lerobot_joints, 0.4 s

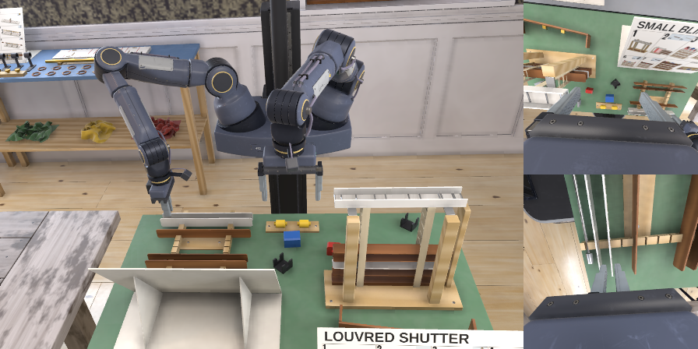R joints 69 55 50 114 93 -54 -54, 365 -362 81, 0 0 -100, 100 0 0, 14. L joints -22 63 -4 33 -15 91 20, 635 42 358, 0 0 -100, 0 -100 0, 110. Torso joints 583. Base. Camera 1456 75 1019, -80 -9 -59, -7 100 -7
{"right_j1.pos": 68.8, "right_j2.pos": 54.7, "right_j3.pos": 49.8, "right_j4.pos": 114.2, "right_j5.pos": 93.0, "right_j6.pos": -53.9, "right_j7.pos": -53.7, "right_grip.pos": 13, "left_j1.pos": -21.5, "left_j2.pos": 62.7, "left_j3.pos": -4.0, "left_j4.pos": 33.2, "left_j5.pos": -15.4, "left_j6.pos": 90.9, "left_j7.pos": 20.2, "left_grip.pos": 100, "t1.pos": 583.4, "forward.pos": 0.0, "left.pos": 0.0, "turn_left.pos": 0.0}

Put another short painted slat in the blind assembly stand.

{"right_j1.pos": 67.4, "right_j2.pos": 59.2, "right_j3.pos": 45.7, "right_j4.pos": 111.9, "right_j5.pos": 88.1, "right_j6.pos": -51.8, "right_j7.pos": -51.6, "right_grip.pos": 13, "left_j1.pos": -21.5, "left_j2.pos": 62.7, "left_j3.pos": -4.0, "left_j4.pos": 33.3, "left_j5.pos": -15.4, "left_j6.pos": 90.9, "left_j7.pos": 20.2, "left_grip.pos": 100, "t1.pos": 583.4, "forward.pos": 0.0, "left.pos": -0.2, "turn_left.pos": 0.0}
